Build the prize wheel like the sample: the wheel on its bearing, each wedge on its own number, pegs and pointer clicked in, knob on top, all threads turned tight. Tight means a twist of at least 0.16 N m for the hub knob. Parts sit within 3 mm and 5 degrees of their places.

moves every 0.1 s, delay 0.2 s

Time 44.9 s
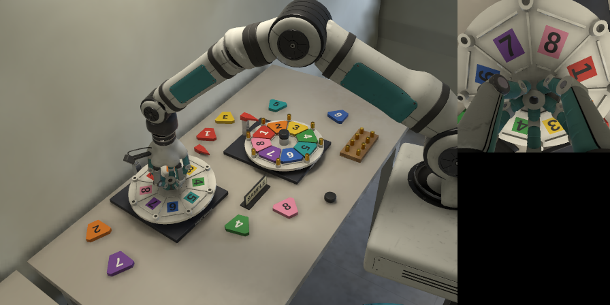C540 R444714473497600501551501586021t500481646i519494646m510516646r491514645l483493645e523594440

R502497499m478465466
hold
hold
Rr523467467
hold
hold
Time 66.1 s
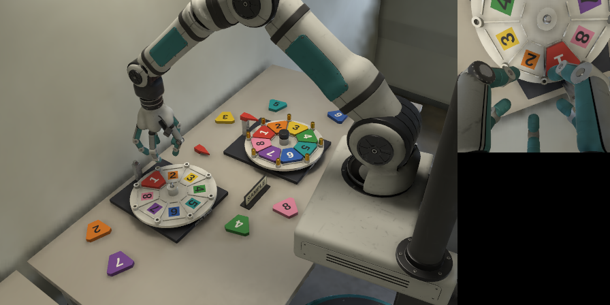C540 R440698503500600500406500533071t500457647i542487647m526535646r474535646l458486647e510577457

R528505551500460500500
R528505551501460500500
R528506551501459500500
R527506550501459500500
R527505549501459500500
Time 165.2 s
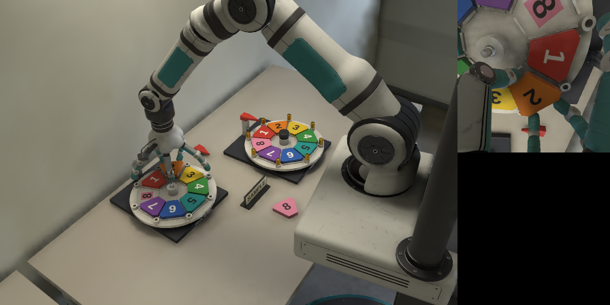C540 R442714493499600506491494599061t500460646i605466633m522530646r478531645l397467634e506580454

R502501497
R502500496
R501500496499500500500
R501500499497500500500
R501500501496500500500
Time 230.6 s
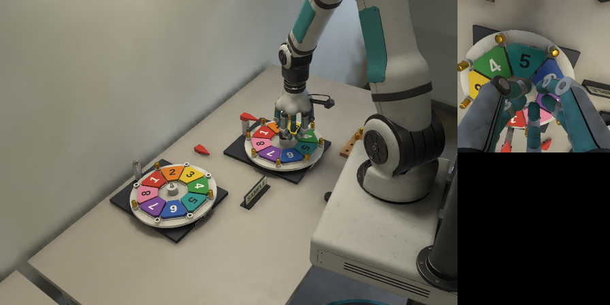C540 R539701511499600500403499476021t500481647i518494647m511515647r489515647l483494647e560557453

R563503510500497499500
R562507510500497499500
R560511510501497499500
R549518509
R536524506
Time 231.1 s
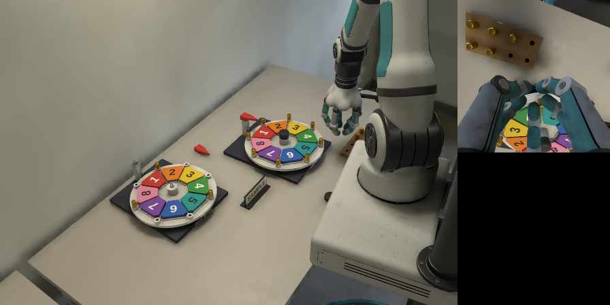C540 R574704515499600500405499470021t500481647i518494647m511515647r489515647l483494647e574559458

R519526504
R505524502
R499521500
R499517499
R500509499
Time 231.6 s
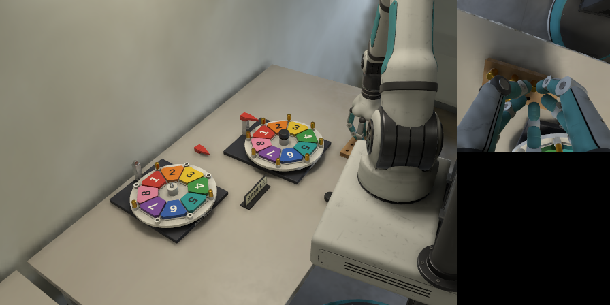C540 R587717517499600500405500469021t500481647i518494647m511515647r489515647l483494647e580566469

R500502500
hold
hold
Rt500502500i498500500m499498500r501498500l502501500
Rt500505500i495501500m497495500r503496500l505502500
R500499499500501500500r503496500
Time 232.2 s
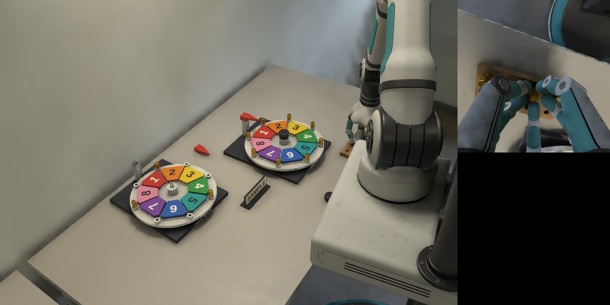C540 R587721517500600500405500469021t500482647i518494647m511515647r489515647l483494647e580568471

Rt500505500i495502500m496495500r503496500l505502500
Rt500505500i495502500m496495500r503495500l505502500
Rt500505500i495502500r503495500l505502500
Rt500505497i493502496m495493495r504494496l507502496
R499499499t500514491i481506486m487482485r512483486l520506486
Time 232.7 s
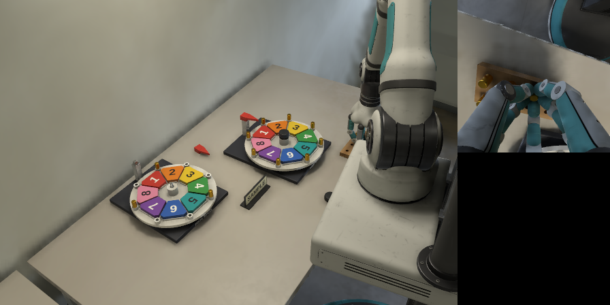C540 R587720517500600500405500470010t500487648i512496648m508510649r492511648l488496648e580568470

R499494499t500522483i470510474m480473473r519474474l530510474
R500488499500499500500t500524482i468511472m479472470r520473471l533511471
R500484499i469510474m479472471r520473472l532511472
R497481497t500522484l531511473
R485472492
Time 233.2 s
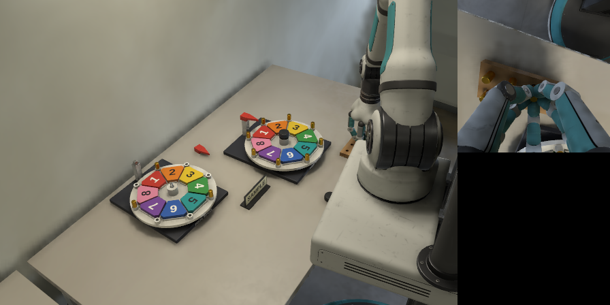C540 R587716517500600500405500469006t500489646i510496646m507509647r493509646l490496646e580565467

R472466485
R458471479
R448480474499501500500
R444489471
R443495470500502501500
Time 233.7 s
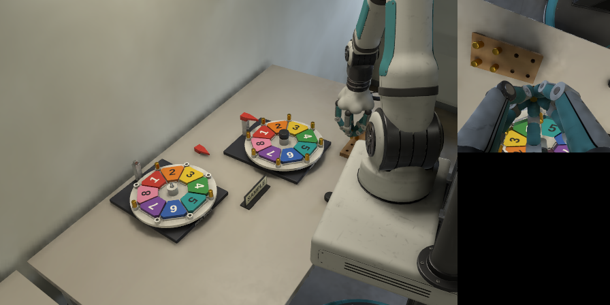C540 R569702509500600500405500469006t500489646i510496646m507509647r493509646l490496646e571555451

R443498470500502501500
R443499470
R443500471499502501500
R443500471
R443501471500502501500
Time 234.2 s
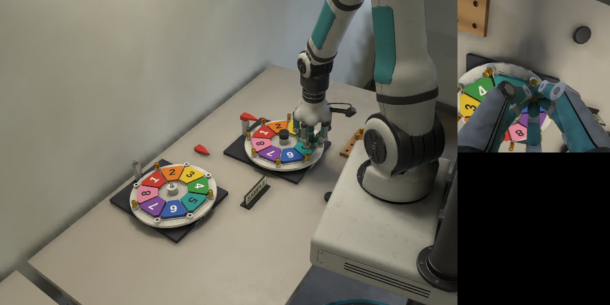C540 R537701494501600500404501473006t500489646i510496646m507509647r493509646l490496646e559553442

R443501471500502501500
R443500471
R442500471499502501500
R442500470
R443500471499502501500
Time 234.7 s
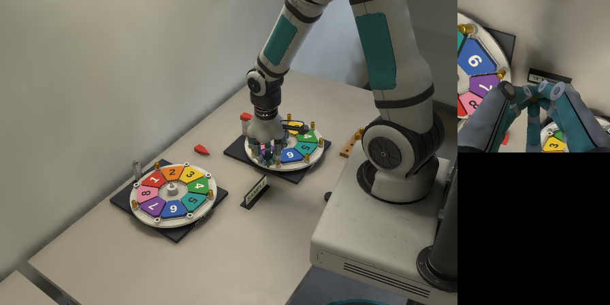C540 R505701478501600501403501476006t500489646i510496646m507509647r493509646l490496646e547555438

R443500471l531512473
R442500471500502501500
R443500471500502501500
R443500471
R443500471499501501500
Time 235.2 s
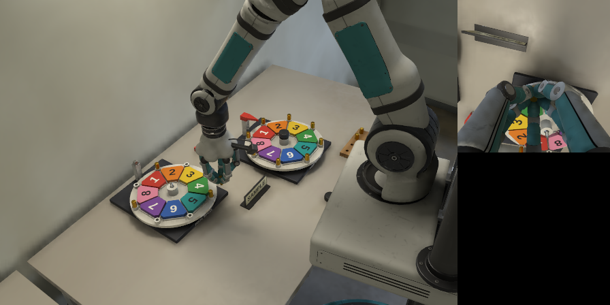C540 R472701463501600501402501479006t500489646i510496646m507509647r493509646l490496646e531560434

R444501472499502501500
R446503473
R451505475
R465507482
R480507490
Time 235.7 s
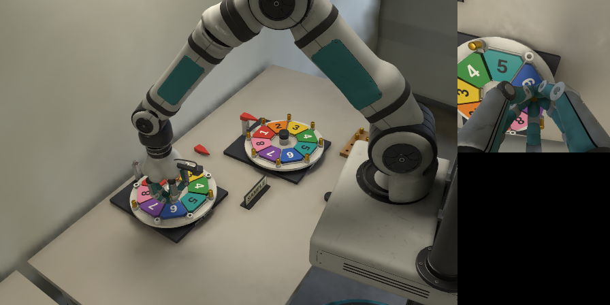C540 R441702449501600500402501481006t500489646i510496646m507509647r493509646l490496646e514571430

R493504496
R499501499
hold
hold
hold
hold
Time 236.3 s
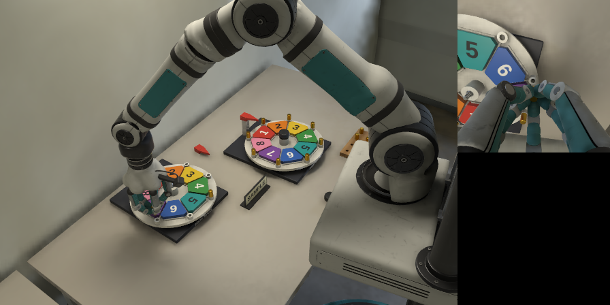C540 R436705446500600500402500481006t500489646i510496646m507509647r493509646l490496646e510574429

R503498502
hold
Ri470511475l531512473
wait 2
R501505501
R501510500
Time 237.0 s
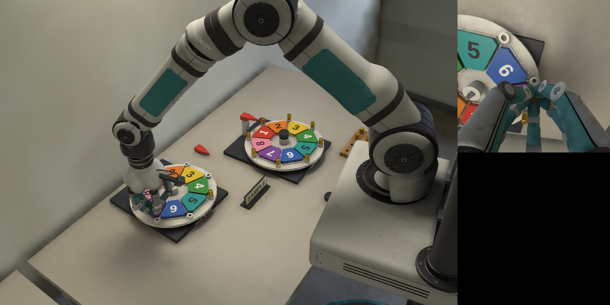C540 R436705446500600500402500481006t500489646i510497646m507509647r493509646l490497646e510574429

R501510500
R501508500
R501506500
R501504500
R501503501
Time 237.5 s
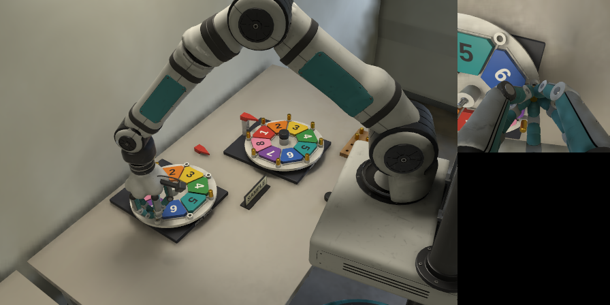C540 R436710446500600500402500481006t500489646i510497646m507509647r493509646l490497646e508577430

R501503501
hold
hold
R502504500
R502508500
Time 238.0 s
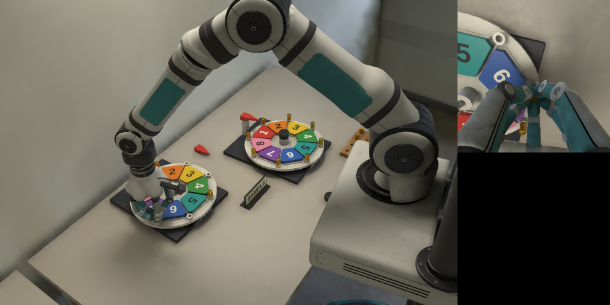C540 R436711446500600500402500481006t500489646i510497646m507509647r493509646l490497646e507577430

R502511500m478473471r521474472
R502512500
R502512500
R503512500i469510473m480472471r519473473l531510473
R503512500
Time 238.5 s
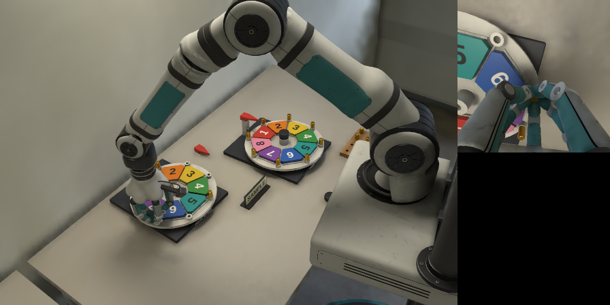C540 R435713446499600500402499481006t500489645i511497646m507509647r494509646l490497646e506579430

R503511500
R503508500
R503503500
R503500500
R503497501
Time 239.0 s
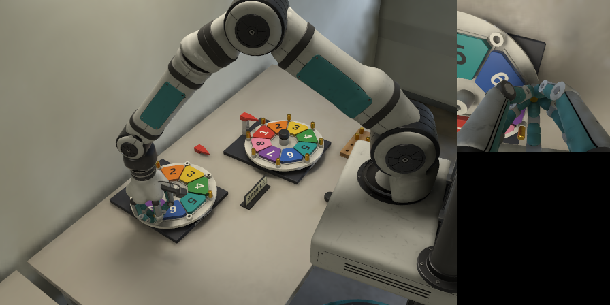C540 R435713446500600500402500481006t500489645i510496646m507509646r494509646l490496646e506579430

R503497501
hold
hold
hold
R501499500500501500500t500512493i483506489m488485488r511485489l517506489
Rt500499500i499500500m500499500r500499500l501500500
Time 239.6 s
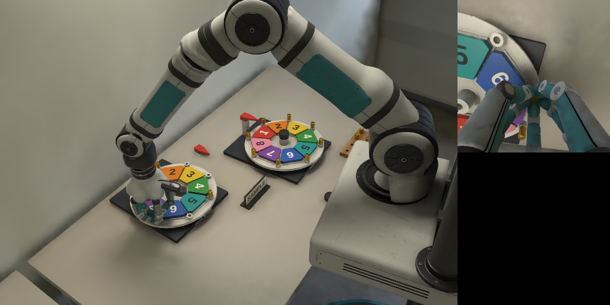C540 R436713446500600500402500481006t500489645i510496646m507509646r494509646l490496646e507578430

Ri501500500m501500500r500501500l499500500
Rm500500499r500500499
Rt500500499i500500499m500500499r500500499l500500499
Ri500500499m500500499r500500499l500500499
Rt500496499i503499499m502503499r498503499l497499499
R501498501i504499499l496499499
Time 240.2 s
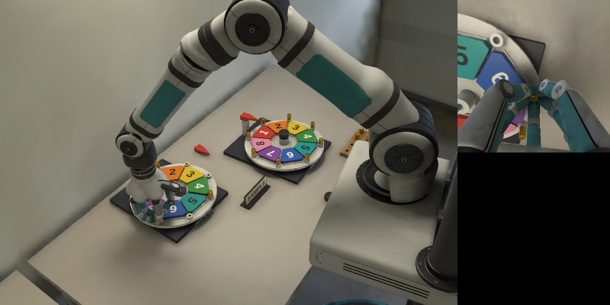C540 R436712446500600500402500482011t500487646i513496646m509511647r492511646l487495646e507578430

R501492501m502503500r498503500
R502486501t500499501i502499501m502503501l498499501
R503485501t500499501i501500501m501502501l498500501
R506486503i501500501r499501501l499500501
R519486511
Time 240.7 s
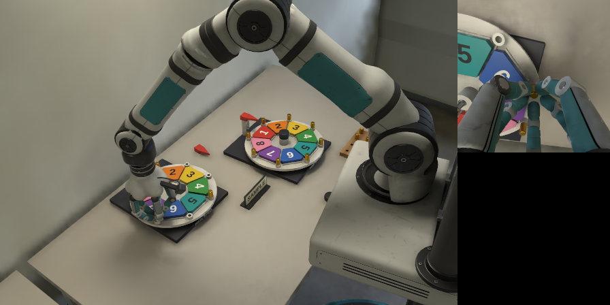C540 R436709446500600500402500482019t500483646i517494646m511514646r490514646l484494646e509575430

R534486520
R546489528
R552493532
R554496533
R555498532
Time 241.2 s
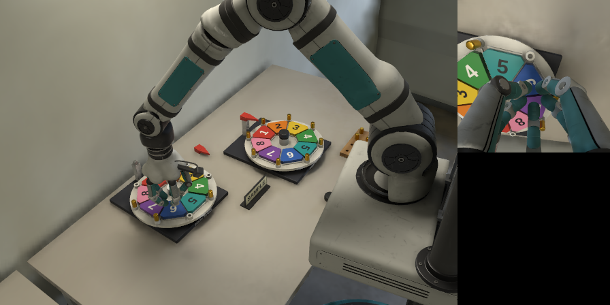C540 R452703455500600500402500482020t500482646i517494646m511515647r489515647l483494646e522565433

R555499532
R555500533
R555500533
R554500533
R554500533
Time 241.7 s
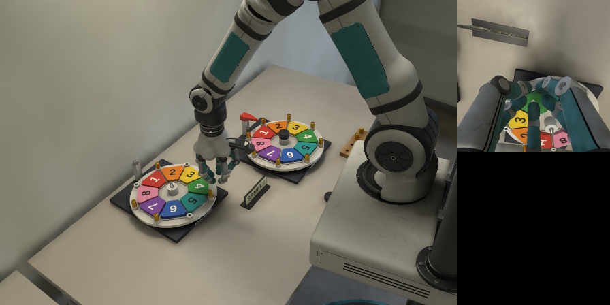C540 R483702472499600500402499482020t500482646i517494646m511515647r489515647l483494646e537558439

R555500533
R555500533
R554499533
R554499533
R555500533
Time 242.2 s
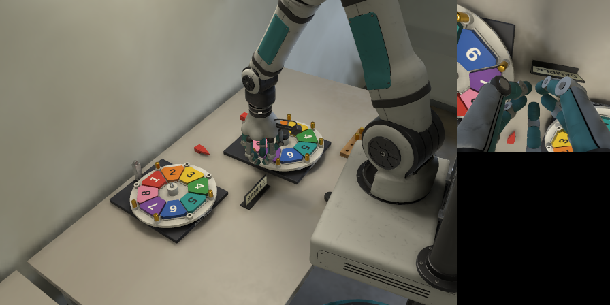C540 R513702489499600499402499482020t500482646i517494646m511515647r489515647l483494646e550556445

R555500533
R554500533
R554500533
R554500533
R554501533
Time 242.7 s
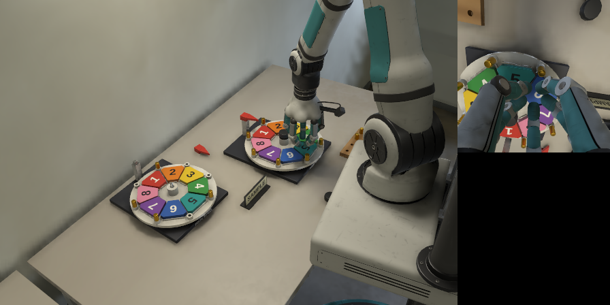C540 R544703506499600499402499482020t500482646i517494646m511515647r489515647l483494646e562556452

R554502534
R554506533
R552510532
R542517526
R530523519
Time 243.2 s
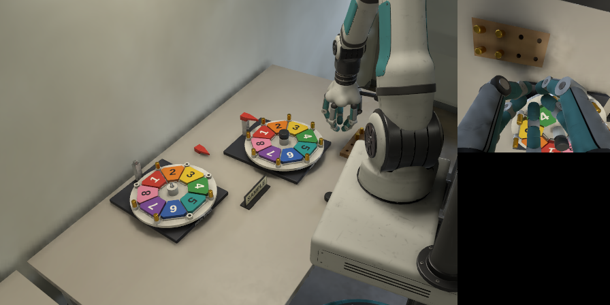C540 R574705523499600500402499482020t500482646i517494646m511515647r489515647l483494646e574562463

R515525510
R504524503
R500520500
R500516500
R500509499
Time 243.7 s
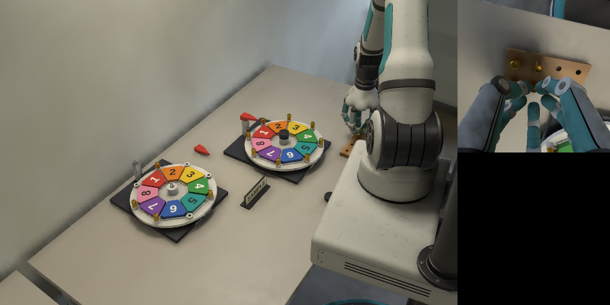C540 R585717529500600499402500482020t500482646i517494646m511515647r489515647l483494646e579570474

hold
R499499499
hold
hold
hold
